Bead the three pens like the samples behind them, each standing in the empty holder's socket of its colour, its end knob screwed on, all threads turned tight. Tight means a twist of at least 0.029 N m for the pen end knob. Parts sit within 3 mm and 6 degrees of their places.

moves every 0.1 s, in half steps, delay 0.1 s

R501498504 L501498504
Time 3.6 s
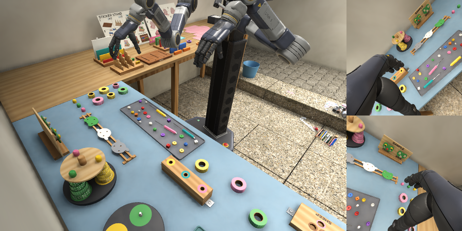C538 R448588474500600500414500449096t515488623i521606624m504606625r487607622l472604602e498591536 L534577433500600500586500551096t515512623i521394624m504394625r487393622l472396602e618573446

Lm500502500
Li498500500m500519499r500511501l500502501
Li496500500m500544485r500542494l502524507
L501498502i495500500m501555462r502564467l506554496
Lm502542456r503552448l507561468
Li498500500m502518468r502523455l504538454
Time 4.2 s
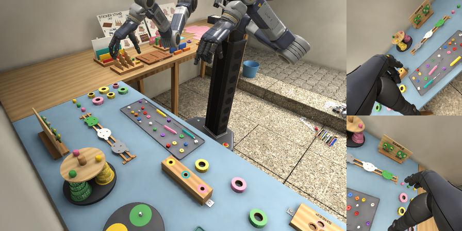C538 R448588474500600500414500449096t515488623i521606624m504606625r487607622l472604602e498591536 L534577433500600500586500551073t515512623i516395624m505452591r489457592l477450598e618573446

Lr501503476l502512463
Lm501501494l500500483
Lm500500496r500500497
Rm500498500 Lr500500498
Ri498500500m500481499r500489501l500498501
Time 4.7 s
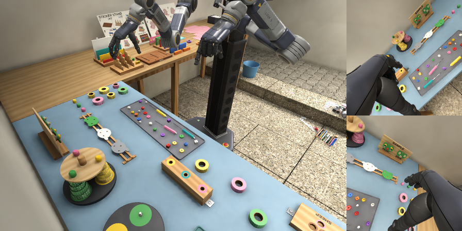C538 R448588474500600500414500449096t515488623i521606624m504606625r487607622l472604602e498591536 L534577433500600500586500551072t515512623i516394624m506456575r490460567l478461560e618573446

Ri496500500m500456485r500458494l502476507
Ri495500500m502445462r502436467l506446496
Rm502458456r503449447l507439468
Ri498500500m502482468r502476456l505460455
Rl501489465
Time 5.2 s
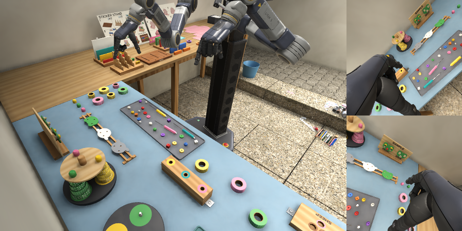C538 R448588474500600500414500449071t515488623i516604624m506544582r490540574l479538577e498591536 L534577433500600500586500551072t515512623i516394624m506456575r490460566l478462560e618573446

Rm500499494l500501483
Rm500500496r500500498l500501494
R501494502r500501496l501500496 L501492504
R501480502e500480500 L501480504e499482498
R502466503r500500498e500466500 L502466503e501468502
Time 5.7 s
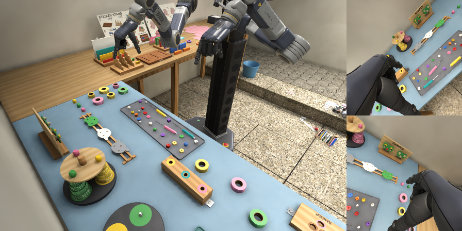C538 R448586474500600501414500449072t515488623i516605624m506544575r490540567l479539560e498589536 L534575433500600500586500551072t515512623i516394624m506456575r490460566l478462560e618571446

R501462504r500500499e501462502 L502462503e501464502
R501472504e500472500 L501472504e498474501
hold
hold
hold
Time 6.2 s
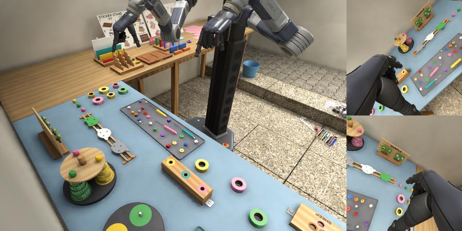C538 R448581474500600500414500449072t515488623i516605624m506544575r490540566l479539559e498583536 L534569433500600500586500551072t515512623i516394624m506456575r490460566l478462560e618566446

hold
hold
hold
B501504501
B503512503
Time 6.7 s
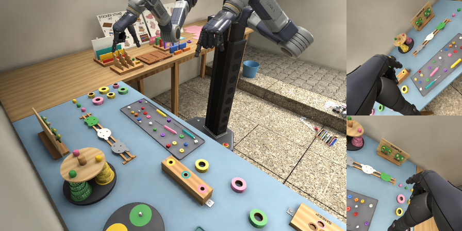C538 R448580474500600500414500449072t515488623i516605624m506544575r490540566l479539559e498583535 L534569433500600500586500551072t515512623i516394624m506456575r490460566l478462560e618566446

B505520505
B506527507
B507533509
B509539511
L504498502 B510545512
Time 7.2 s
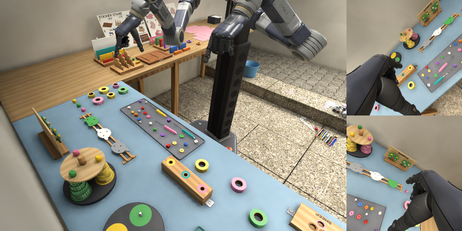C538 R456580454500600500416500446072t515488623i516605624m506544575r490540566l479539559e504583518 L543569416500600500584500554072t515512623i516394624m506456575r490460566l478462560e627566432

B511549513
B512553514
B513556516
B513558516
B513558516
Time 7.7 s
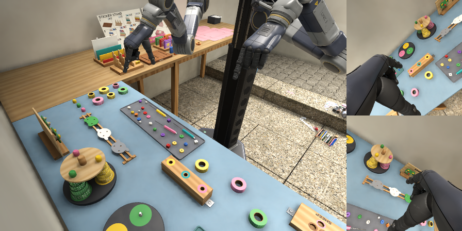C538 R473581418500600501419500442072t515488623i516605624m506544575r490540566l479539559e517583485 L561569386500600500581500558072t515512623i516394624m506456575r490460566l478462560e644566406

B513558516
B513558516
B512556515
B511552514
B511548513
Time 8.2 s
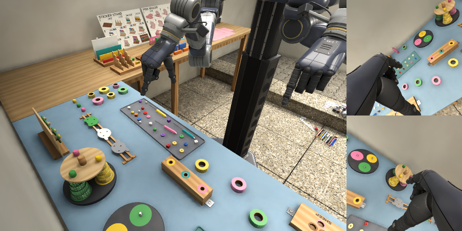C538 R492581382500600501422500437072t515488623i516605624m506544575r490540566l479539559e532583451 L583569355500600501578500563072t515512623i516394624m506456575r490460566l478462560e664566381

B510544512
B509539510
B508532509
B506525507
B504519505
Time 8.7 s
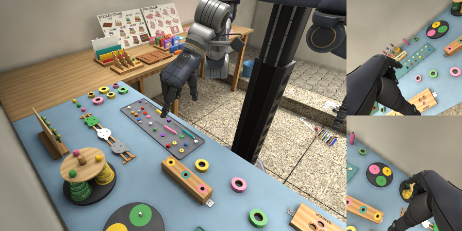C538 R506581360500600501425500434072t515488623i516605624m506544575r490540566l479539559e543583430 L597570336500600501575500566072t515512623i516394624m506456575r490460566l478462560e677565365

B503512503
R500498506
hold
hold
hold
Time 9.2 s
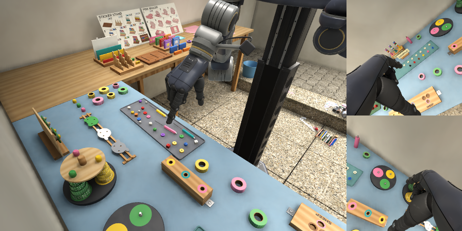C538 R507580357500600500425500434072t515488623i516605624m506544575r490540566l479539559e544583427 L599569334500600500575500566072t515512623i516394624m506456575r490460566l478462560e679565362

hold
R502500504t500501500i500499500 L501502502t500499500i500501500
R490506522500496500500t500509501i500491501 L484510513500506500500t500491502i500509502
R477514542500492500500t500511501i500488501 L466522527500510500500t500488501i500512501
R464522565500488500500t500514500i499484496 L448536541498514501500t500486499i500515496
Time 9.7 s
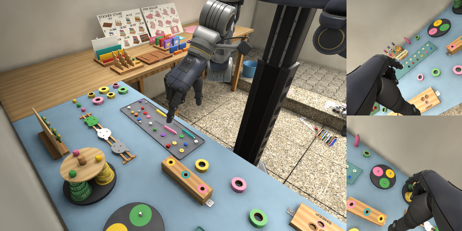C538 R505582361500600501427500431060t515495624i516597625m506544575r490540566l479539559e543587429 L596572336500600501577500564060t515505625i516403625m506456575r490460566l478462560e678567361

R455530580500484500500t500512494i500486489 L437546550498520501500t500489495i500512492
R453532585498482501500t500513487i501486483 L431552553500522500500t500489489i501514483e466524482
R456532586500482500500t500512484i501489487 L430552551500522500500t501488484i501511486e465522480
R456532586500482500500t501510488i501490494 L431552553499522503500t501489487i501510491e460528482
R454532587500482500500t501513494i501490499 L431552553499522503500t501487492i501510498e453528481
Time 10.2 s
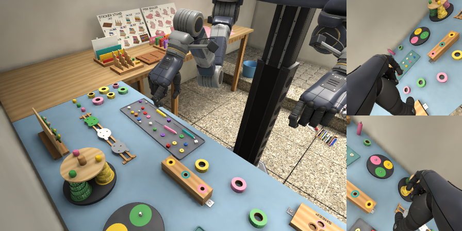C538 R492591384499600500440499420029t516515609i516575608m506544575r490540566l479539559e538600442 L577587349499600500588500547030t517485609i517424608m506456575r490460566l478462560e668574356

R452532587500482500500i501495500 L429552554498522501500t501490497i501510500e448524479
R452534587500482500500t501510499i501494500 L429552554500522500500t501490499i500505500e444524480
R452534587500482500500t500499499i500497499m500500499r500500499 L429552554501522502500t500498500i500501500e444526485
R454532587500482500500t500503497i501492496m500500497r500500497l500500498 L430552551499520503500t499500499i500504498m500500498r500500498l501499499e443526487
R454532587500482500500t501500500i500499500m500499500r500501500l500500501 L430552551499520503500t499502500i500502500m500501500r500500499l501499500e439524489
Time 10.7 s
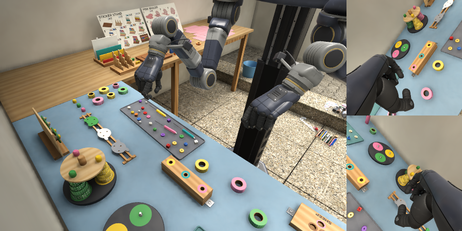C538 R479601407499600499455499411015t517525606i518566607m506544573r490540566l479539559e532608454 L557602363499600500596501527015t517475606i517433607m506456574r490460566l478461560e652581351

R454532587500482500500t501502501i500500501m500500501r500500501l500500501 L431552553501522502500t500498500
R454534587500482500500t500500501i500499501r500500501 L431552553499522503500t501497499i501503499m500500501l500500499
R453534585500482500500t500508498i501492497m500500498r500500498l500500498 L431552553499522503500t501490497i502510496m500500497r500499498l500500498
R453532585500482500500t500502500i500501500m500500501r500500499l501500500 L431552553501522502500t500499500i500502500m500499500r500500501l500501500e433516500
R454532587500480500500m500500501r500500501 L430552551501522502500t500501501i499496502l500500501e432512503
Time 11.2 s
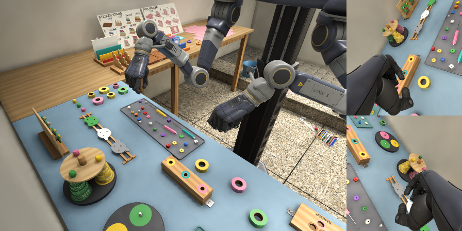C538 R466610431499600499471498404006t517531605i518561606m506543573r490540565l479539558e526610464 L537617378498600500600502506005t517469605i519441605m506457573r490460564l479461558e634587350

R454532587500480500500i499505502r500500501l500500501 L431550548499520503500e433514506
R453532585500482500500 L437548546499518503500
R455532584500482500500t500499500 L452538535499516503500i500499500
R456532586500482500500 L470524526501510502500
R456532586500482500500 L486510513501504502500
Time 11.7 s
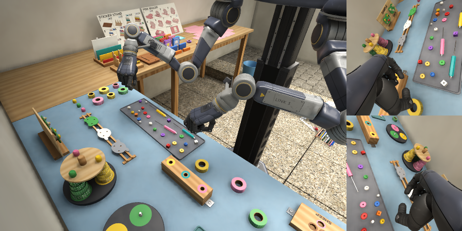C538 R452620455500600498489498401011t517528607i517566608m506543574r490540566l478539559e515608473 L521629389498600500599502490012t517472606i518434608m506456574r490460566l479461560e619590352

R457532583501482502500 L497502503500502500500
R457530579501484502500
R462528575500484500500
R469522561501486502500
R479514543501492502500
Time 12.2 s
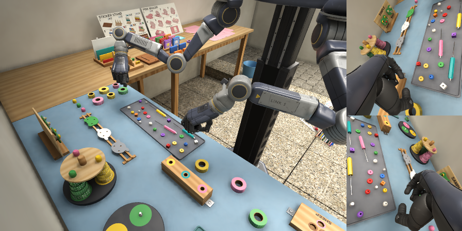C538 R441628476501600497505497400011t517528607i517566608m506543574r490540566l478539559e505601485 L520629389498600500599502489012t517472606i518434608m506456574r490460566l479461560e618590352

R491506521500496500500
R500500504
R502498499501500502500
hold
hold
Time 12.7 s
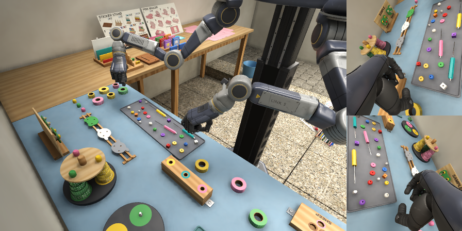C538 R439629478500600498507498400011t517528607i517566608m506543574r490540566l478539559e503600487 L521629389498600500599502489012t517472606i518434608m506456574r490460566l478461560e618590352

hold
R504496500 L503498501
hold
L504498500
R504498498
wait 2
L502506510500492500500t500499500i500502500
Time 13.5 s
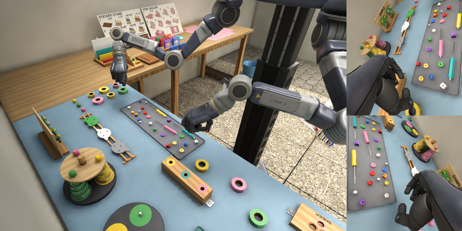C538 R440629478500600498507498400011t517528607i517566608m506543574r490540566l478539559e503600487 L521629389498600500599502489012t517472606i518434608m506456574r490460566l478461560e618590352

L501514519500482500500t501495499i501505498m500500498r500500498l500500498
L500522530499474498500t500498499i500502499m500501500r500500499l501500500
L499528535499468498500t501494498i501505498m500500498r500500498l501500498
L499530539500464500500t500501501i500498501m500500501r500500501l500500501e471532534
L499530539501462497500l500500501
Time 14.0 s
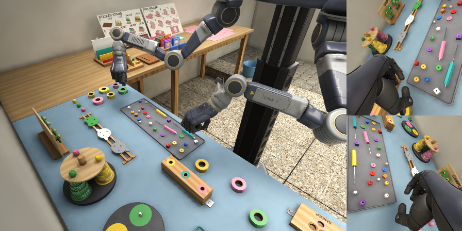C538 R440629478500600498506498400011t517528607i517566608m506543574r490540566l478539559e503600487 L520635396499600500599501511005t518467605i518439606m506456573r490460565l479461558e613598359

L499530539501462497500i499497501
L499532539499464498500
L501532539499464498500
L501532539502464499500
L498530538502464499500
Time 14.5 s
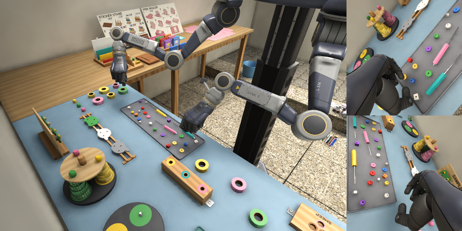C538 R440629478500600498506498400011t517528607i517566608m506543574r490540566l478539559e503600487 L520644407501600501589498546009t518470606i518436607m506456574r490460566l479461560e604606372

L499528535501466497500e461508540
L501522528502474499500e469504530
L502516521500482500500
L504508509500490500500
hold
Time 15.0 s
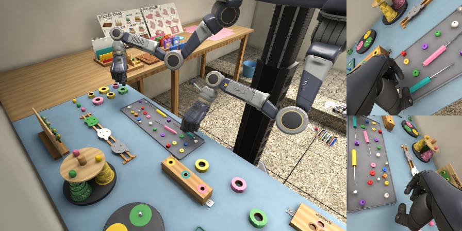C538 R440629478500600498506498400011t517528607i517566608m506543574r490540566l478539559e503600487 L519651415502600502575497566009t518470606i518436607m506456574r490460566l479461560e597608380

L502498499
hold
L503502501
L501522502
L502542504
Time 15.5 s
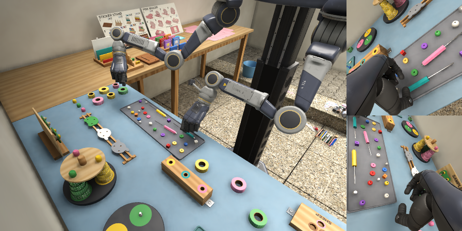C538 R440629478500600498506498400011t517528607i517566608m506543574r490540566l478539559e503600487 L519653415502600502574497567009t518470606i518436607m506456574r490460566l479461560e597608380

L502546504500500500500
L501536502
L503520501
hold
hold
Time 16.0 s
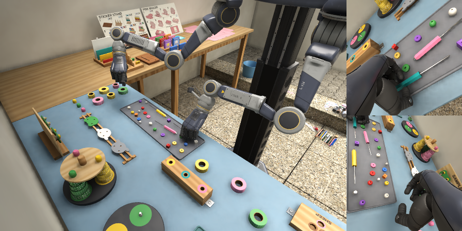C538 R440629478500600498506498400011t517528607i517566608m506543574r490540566l478539559e503600487 L519661416502600502574497567009t518470606i518436607m506456574r490460566l479461560e599610382

hold
Rt500499500i500501500 Lt500495500i501504500
hold
Li501504500
Li500504500
Li500504500
Li499500500
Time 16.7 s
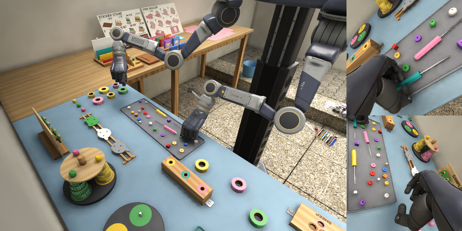C538 R440629478500600498506498400013t517527606i517567608m506543574r490540566l478539559e503600487 L519661416502600502574497567002t518465607i518441608m506456574r490460566l479461560e599610382

Lt500501499i500501499r500500499l500500499
Lt500499498i500503498m500500497r500500497l500500497
R508494499501502497500 L502496499l501500497
R517490493505508491500 L502488499t500497499i500504499m500500497r500500497
R528484488507514486500e507508501 L503472501m500500497r500500497l501499498e490490491
R537478485509518481500e514516538 L503454501m500500497l500500498e485486489
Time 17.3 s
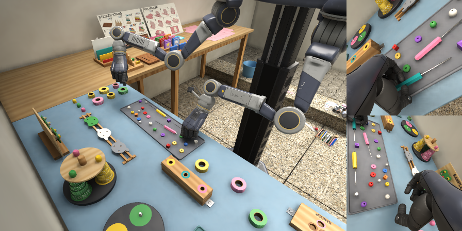C538 R442628477505600500502500400013t517527606i517567608m506543575r490540566l478539559e504601487 L519659416502600502574497567002t518466606i518442607m506456571r490460563l479461557e598609381

R542474482511520476500e515516565 L499442503505494502500t501496499i501504499m500500497r500500497l500500498e484488494
R547476482510522472500e512510569 L493438509516484506500m500500497l500500498e485492500
R546476481510522472500e507502562 L490438513521476509500i501504498m500500497r500499498l500499498
R546476481510522472500e504496557 L488436514522472510500
R546476481507524471500e503492549 L488436514522472512500
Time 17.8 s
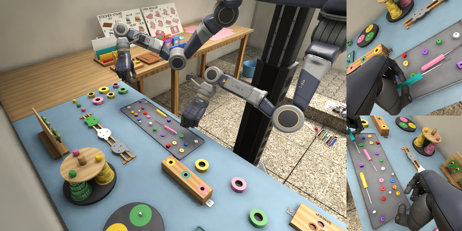C538 R454621473529595507484512402013t517527606i517567608m506543575r490540566l478539559e508604504 L517643419496599514565492576001t518466606i519443608m507456566r490460559l479460553e594607381

R546476481507524471500e501490543 L488436514523474514500t500496498m500499499r499499499l500499499
R546476481507522471500e501488539 L489438515523474514500
R544474481505522472500e501488534 L489438515521472515500
R544474481505524472500e502490530 L488438514520472516500
R546476481505524470500e505494526 L489438515519474518500
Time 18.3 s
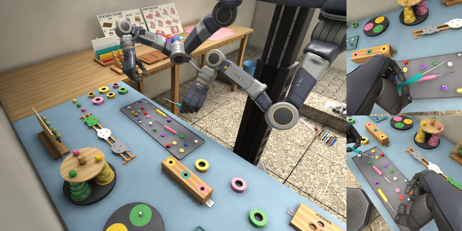C538 R467614467555583504469525409013t517527606i517567608m506543575r490540566l478539559e508601514 L512625423477592531545481588002t518466606i519443608m506455565r490459558l478459552e589606385

R546476481503522471500e505496522 L491446515516478517500
R546476481504522472500e507500517 L493460509512484512500
R545480477503522471500e511502515 L496474506508490508500
R545486472501522471500e514502518
R543494469501522471500e517504519
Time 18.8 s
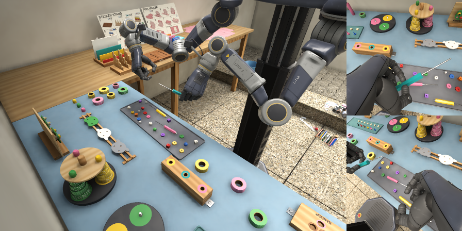C538 R480608461576565493459539418013t517527606i517567608m506543575r490540566l478539559e512601520 L509614426461585537533475591002t518466606i519443608m506455565r490459558l478459552e586605387

R540504466500524470500e519506518
R537512463500524470500e519506518
R531518461499522472500e521510513
R527522461497522473500e525520498
R527524461497522471500e531530487
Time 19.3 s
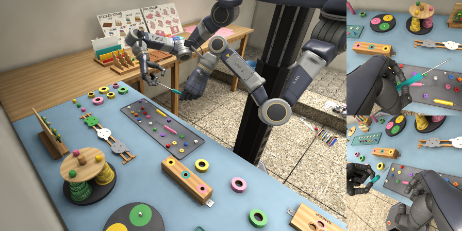C538 R490610450587542475455551427013t517527606i517567608m506543575r490540566l478539559e518605523 L509614426461585537533475591002t518466606i519443608m506455565r490459558l478459552e586605387

R529522460497520473500
R528516464497516482500
R529512466498510490500
R534508462500504496500
R536502461
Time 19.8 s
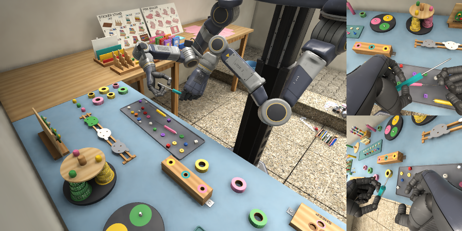C538 R498615439589524461455558432013t517527606i517567608m506543575r490540566l478539559e526612519 L509614426461585537533476591002t518466606i519443608m506455565r490459558l478459552e586605387

R532500467
R525498477
hold
hold
hold
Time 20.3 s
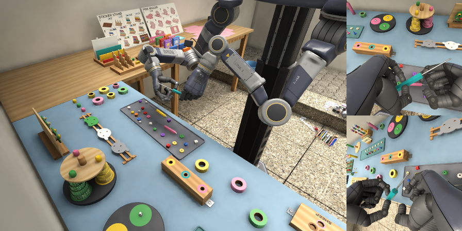C538 R503615432589524461455558432013t517527606i517567608m506543575r490540566l478539559e528614516 L509614426461585537533476591002t518466606i519443608m506455565r490459558l478459552e586605387

hold
R504494494503504492500
R505490487505508487500
R506488484507510486500
R506486484505508487500e490494502
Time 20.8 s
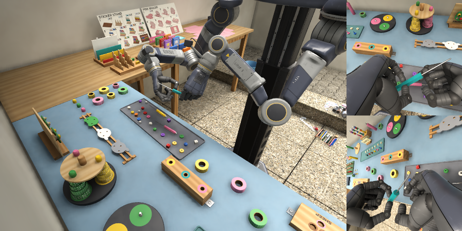C538 R504613431589520458456563436013t517527606i517567608m506543575r490540566l478539559e527614516 L509614426461585537533476591002t518466606i519443608m506455565r490459558l478459552e586605387

R505484485503504492500
R505486487
R505490491
R503496497
hold
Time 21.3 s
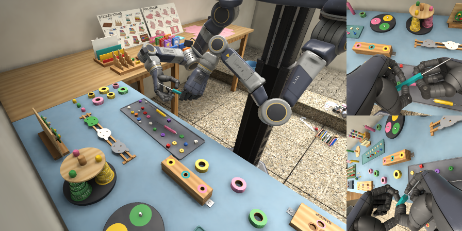C538 R504610427589516456458567439013t517527606i517567608m506543575r490540566l478539559e525612516 L509614426461585537533476591002t518466606i519443608m506455565r490459558l478459552e586605387

hold
Rt500504500i500495500
Rt500505500
Ri501495500
Ri501494500
Rt500501500i501494500
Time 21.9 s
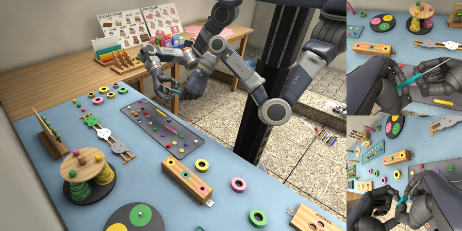C538 R504610427589516456458567439006t518532607i518562608m506543574r490540566l478539559e525612516 L509614426461585537533476591002t518466606i519443608m506455565r490459558l478459552e586605387

Rt500501500i500494500
Rt500503500i500494500
Rt500500499i500498499
Rt501502498i501497497m500500498r500500498l501500499
Rt501504497i501496496m500500497r500500497l501500497
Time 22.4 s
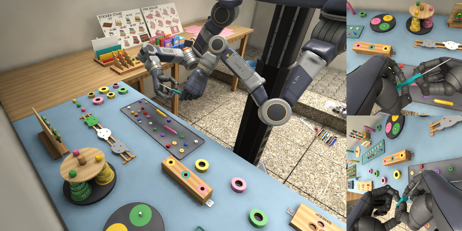C538 R504610427589516456458567439003t517532607i518557609m506543574r490540566l478539559e525612516 L509614426461585537533476591002t518466606i519443608m506455565r490459558l478459552e586605387

Rm500500497
Ri501495498m500500497r500500497l501500497
Rm500500497r500500497l501501498
Rt500503499m500500497l501501498
Ri501494497m500500497r500500497l500500498
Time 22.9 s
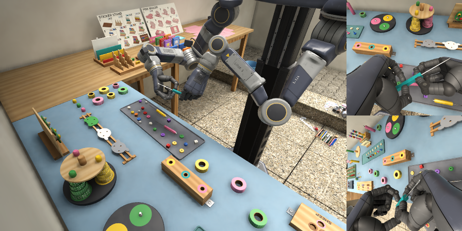C538 R504610427589516456458567439001t518534606i519557608m506544569r490540561l479540555e525612516 L509614426461585537533476591002t518466606i519443608m506455565r490459558l478459552e586605387

Lt500497499i500503499r500499499
Rm500500497r500501497l500500498 Lt500499500i500501500r500499500
Lt500501500i500499500r500501500
Rm500500497r500501498l500501498 Lt500502500i500498500r500501500
Lt500504501i500496500
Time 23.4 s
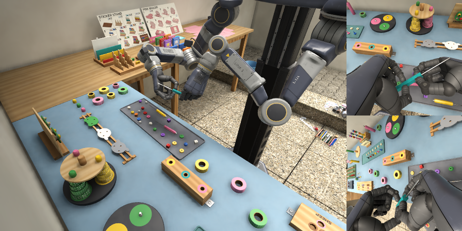C538 R504610427588516456458567439001t518534606i519557608m506544565r490541558l479540553e525612516 L509614426461585537533476591002t518466607i519442608m507455565r490459558l478459552e586605387

Lt500505501i500495500
Rm500501499r499501499l500501499 Lt499507501i499493500m500501504r500500502l500501502
Lt500504500m500501507r500499504l501503503
Lt500501499m500501507r500501506l501502504
Rm500501499r500502499 Lm500500505l501502503
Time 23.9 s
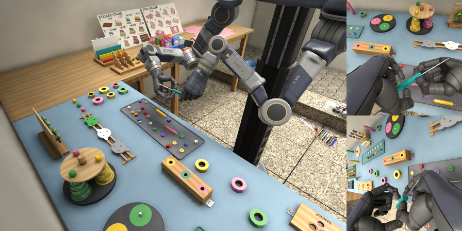C538 R504610427589516456458567439002t518534606i519557608m506544563r490542556l478541551e525612516 L509614426461585537533476591013t518473607i518434608m507456570r490459560l479461555e586605387

Lm500500503r500501503l500500502
Lr500500502l500500502
Lr500500502
L502498499l500500502
L504494498
L511480491
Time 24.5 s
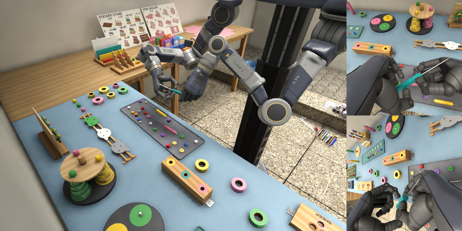C538 R504610427589516456458567439002t518534606i519557608m506545562r490543556l478541551e525612516 L509613426461585537533476591012t518472606i518434608m507456574r490460566l478461559e585605387

L519466483
L524466468499504498500
R503500497 L525476457497510497500
R505502485501496508500 L523496441493520494500
R505506470500492515500 L519516427491530493500
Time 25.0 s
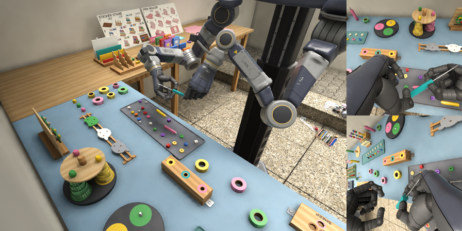C538 R504611426589518457457566438002t518534606i519557608m506545562r490543556l478541551e524612515 L514607416467587537540477589012t518472606i518434608m507456574r490460566l478461559e590604381

R507512454499488522500 L519524421488534492500e561508455
R506516443499484529500 L519524421488534492500e558504458
R509516438500482530500 L519524421489534494500e558504467
R508516436500484530500 L519524422487534495500e556504474
R508516436498484531500 L519522422486534497500e553502478
